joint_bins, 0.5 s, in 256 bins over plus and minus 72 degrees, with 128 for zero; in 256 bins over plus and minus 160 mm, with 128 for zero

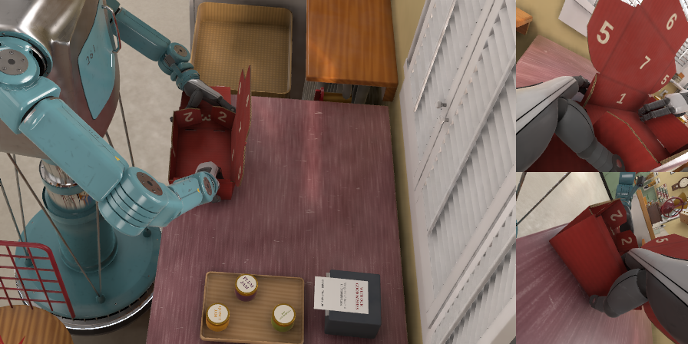R joints 75 34 -127 92 28 0 7, 399 -91 788, 34 11 -94, -14 99 6, 13, tips 15 35 123, 21 64 124, 4 63 125. L joints -10 18 -15 79 122 -39 -40, 342 99 798, 4 -96 -26, -100 -4 0, 96, tips 15 36 106, 21 -130 107, 4 -130 108. Torso joints 380. Base. Camera 513 -1057 2224, -1 59 -81, 99 11 6

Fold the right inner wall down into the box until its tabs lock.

117 133 144 130 122 118 125 0 128 128 128 128 128 128 128 128 128 140 130 125 117 127 120 131 255 128 128 128 129 128 128 128 128 128 128 128 128 128
